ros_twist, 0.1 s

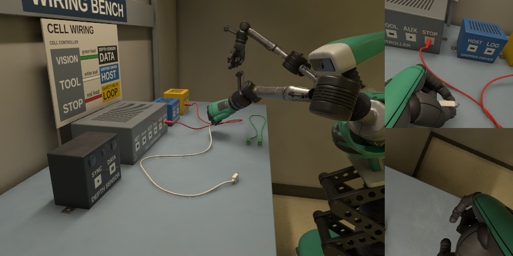R 642 -449 219, 32 67 -67, -1 -71 -71, 16, tips 17 25 107, 17 69 108, 7 44 74, -10 40 66, -21 39 59. L 634 53 58, 19 -69 -70, -94 -33 7, 0, tips 11 -39 124, 16 -57 126, 6 -46 62, -10 -44 56, -22 -42 51. Base. Camera 471 1157 370, 22 -93 -30, -97 -23 0

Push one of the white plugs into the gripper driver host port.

right_twist: {linear: {x: 0.000, y: 0.000, z: 0.000}, angular: {x: 0.00, y: 0.00, z: 0.00}}
right_gripper: {position: 0.017}
right_thumb: {thumb_x: 0.000, thumb_y: 0.000, thumb_z: 0.000}
right_index: {index_x: 0.000, index_y: 0.000, index_z: 0.000}
right_middle: {middle_x: 0.000, middle_y: 0.000, middle_z: 0.000}
right_ring: {ring_x: 0.000, ring_y: 0.000, ring_z: 0.000}
right_little: {little_x: 0.000, little_y: 0.000, little_z: 0.000}
left_twist: {linear: {x: -0.014, y: 0.009, z: -0.073}, angular: {x: 0.10, y: -0.08, z: 0.00}}
left_gripper: {position: 0.000}
left_thumb: {thumb_x: 0.005, thumb_y: 0.023, thumb_z: 0.011}
left_index: {index_x: -0.011, index_y: -0.035, index_z: 0.017}
left_middle: {middle_x: 0.000, middle_y: 0.000, middle_z: 0.000}
left_ring: {ring_x: 0.000, ring_y: 0.000, ring_z: 0.000}
left_little: {little_x: 0.000, little_y: 0.000, little_z: 0.000}
cmd_vel: {linear: {x: 0.000, y: 0.000}, angular: {z: 0.00}}
